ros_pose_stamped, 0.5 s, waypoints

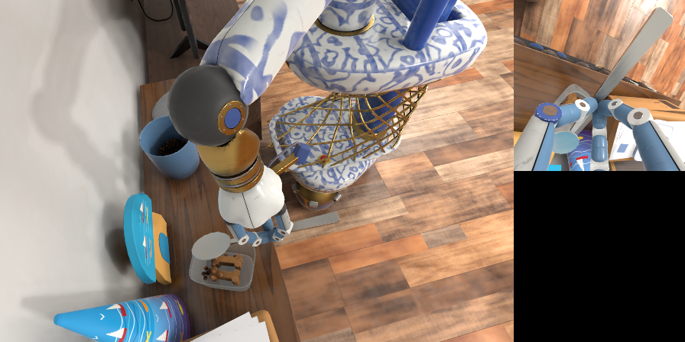R 406 526 194, -17 21 -96, 15 97 19, 0, tips 0 -12 145, 3 4 146, -6 4 146. Camera 441 669 633, -9 -50 -86, -97 24 -4
pose: {position: {x: 0.4061, y: 0.5260, z: 0.1943}, orientation: {x: -0.067, y: -0.988, z: -0.101, w: 0.092}}
gripper: {position: 0.0000}
thumb: {thumb_x: 0.0000, thumb_y: -0.0116, thumb_z: 0.1452}
index: {index_x: 0.0035, index_y: 0.0041, index_z: 0.1460}
middle: {middle_x: -0.0058, middle_y: 0.0035, middle_z: 0.1461}

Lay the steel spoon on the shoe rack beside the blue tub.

pose: {position: {x: 0.4114, y: 0.4762, z: 0.1951}, orientation: {x: 0.108, y: -0.991, z: -0.076, w: 0.026}}
gripper: {position: 0.0371}
thumb: {thumb_x: 0.0000, thumb_y: 0.0146, thumb_z: 0.1272}
index: {index_x: -0.0287, index_y: -0.0168, index_z: 0.1123}
middle: {middle_x: 0.0274, middle_y: -0.0158, middle_z: 0.1131}
